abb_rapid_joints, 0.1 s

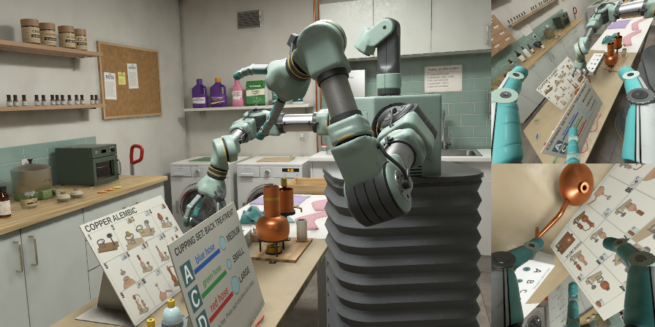R joints 92 29 -104 102 93 -92 115, 570 -134 209, 36 -9 -93, 92 -15 37, 102, tips 0 -58 147, 51 29 147, -51 29 147. L joints 54 60 9 121 -95 108 -117, 373 264 569, 40 -82 -40, -86 -49 14, 142, tips 0 82 147, 71 -41 147, -71 -41 147. Torso joints 485. Base. Camera 420 1337 569, 0 -99 -13, -100 0 -4
T_ROB_R: MoveAbsJ [91.9,28.6,-103.9,102.3,93.4,-91.5,115.4], vmax, fine, tool0;
T_ROB_R: g_MoveTo 101.5;
T_ROB_R: Set_thumb [0.0,-58.5,146.9];
T_ROB_R: Set_index [51.2,29.3,147.1];
T_ROB_R: Set_middle [-50.9,29.3,146.5];
T_ROB_L: MoveAbsJ [53.6,60.4,9.4,120.7,-94.6,107.6,-117.1], vmax, fine, tool0;
T_ROB_L: g_MoveTo 142.1;
T_ROB_L: Set_thumb [0.0,82.0,146.6];
T_ROB_L: Set_index [71.1,-41.1,146.5];
T_ROB_L: Set_middle [-71.1,-41.0,146.5];
Set_torso [485.1];
Set_base [0.0,0.0,0.0];

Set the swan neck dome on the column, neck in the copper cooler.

T_ROB_R: MoveAbsJ [86.7,17.4,-101.9,81.6,105.2,-89.4,109.0], vmax, fine, tool0;
T_ROB_R: g_MoveTo 101.9;
T_ROB_R: Set_thumb [0.0,-58.7,146.9];
T_ROB_R: Set_index [51.5,29.5,147.1];
T_ROB_R: Set_middle [-51.2,29.4,146.5];
T_ROB_L: MoveAbsJ [53.5,60.4,9.5,120.7,-94.6,107.6,-117.1], vmax, fine, tool0;
Set_base [-0.1,0.0,0.0];
